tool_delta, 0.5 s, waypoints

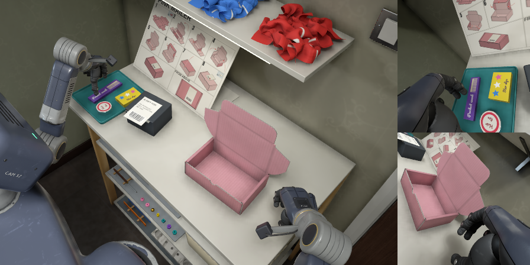R 237 769 408, -1 98 20, 2 -20 98, 32, tips 15 23 124, 24 70 126, 6 70 125, -10 40 67, -22 39 59. L -302 790 889, -1 100 1, -6 1 -100, 70, tips 15 -5 125, 24 -89 126, 6 -90 125, -10 -40 66, -21 -39 59. Base. Camera 925, 3 76 65, 100 -4 0

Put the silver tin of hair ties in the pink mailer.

R500500500500500500499t500500500m501500500r500500501l500500500 L499503615500501499501t500500500i500500500m500500500r500500500l500500500 B500500500
